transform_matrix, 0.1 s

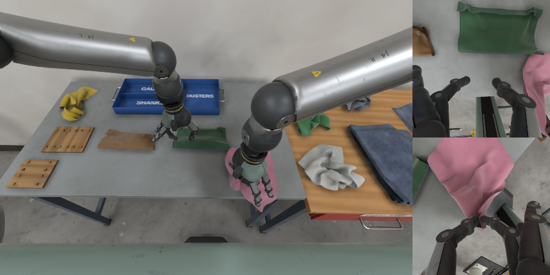R 339 -113 151, 0 -1 -100, -74 -67 1, 0, tips 0 -12 144, 23 88 141, 0 5 144, -23 78 145. L 507 86 135, -3 -7 -100, -8 -99 7, 41, tips 0 30 145, 23 -102 129, 0 -29 147, -23 -102 130. Base. Head 0 54. Camera 129 -1 665, 58 0 -81, 0 -100 0
right matrix: 0.675 -0.738 -0.002 0.339 -0.738 -0.675 -0.007 -0.113 0.003 0.006 -1.000 0.151; gripper: 0.000; thumb: 0.000 -0.012 0.144; index: 0.023 0.088 0.141; middle: 0.000 0.005 0.144; ring: -0.023 0.078 0.145
left matrix: 0.997 -0.075 -0.028 0.507 -0.077 -0.995 -0.068 0.086 -0.023 0.070 -0.997 0.135; gripper: 0.041; thumb: 0.000 0.030 0.145; index: 0.023 -0.102 0.129; middle: 0.000 -0.029 0.147; ring: -0.023 -0.102 0.130
base: 0.000 0.000 0.000
head: -0.001 0.949

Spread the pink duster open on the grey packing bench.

right matrix: 0.718 -0.696 -0.003 0.353 -0.696 -0.718 -0.007 -0.117 0.003 0.007 -1.000 0.174; thumb: 0.000 0.000 0.138; index: 0.023 0.089 0.140; middle: 0.000 -0.011 0.136
left matrix: 0.997 0.065 -0.034 0.501 0.061 -0.992 -0.107 0.095 -0.041 0.105 -0.994 0.139; gripper: 0.042; thumb: 0.000 0.031 0.145; index: 0.023 -0.102 0.130; ring: -0.023 -0.103 0.129
head: -0.003 0.949
